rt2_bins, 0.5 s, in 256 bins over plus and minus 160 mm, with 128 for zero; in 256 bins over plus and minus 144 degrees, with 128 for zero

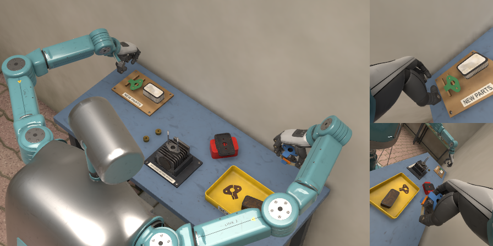R 599 -280 197, 0 0 -100, -3 100 0, 50, tips 16 14 125, 20 78 126, 5 78 125. L 616 408 88, -1 1 -100, -100 -7 1, 15, tips 17 -26 106, 17 -68 107, 6 -44 74. Base. Camera -411 -739 1680, 47 41 -78, 66 -75 1

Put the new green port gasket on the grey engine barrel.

0 128 128 128 128 128 128 164 128 128 128 128 128 128 128 128 128 128 128 107 127 128 128 217 128 128 128 128 128 128 128 128 128 128 128 128
